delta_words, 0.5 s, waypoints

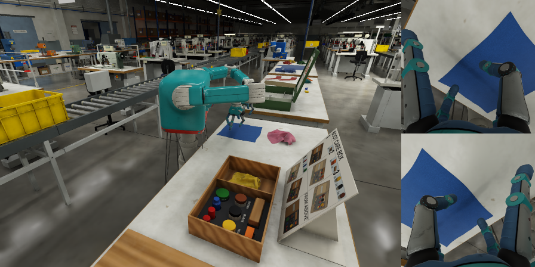R 213 518 1205, 0 100 0, -90 0 43, 52, tips 0 -33 123, 90 0 114, 0 33 123, -94 0 110. L 322 520 1428, 0 100 1, 90 1 -43, 52, tips 0 33 123, 92 0 112, 0 -33 123, -95 0 110. Base. Camera 616, 0 43 90, 100 1 0

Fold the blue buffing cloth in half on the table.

R right 7 down 59 away 4 tipaway 0 open 1t500499500i504500497m500500500r497500497 L right 1 down 57 near 5 tipaway 0 close 1t500500500i504500496m500500500r498500499 B501500498
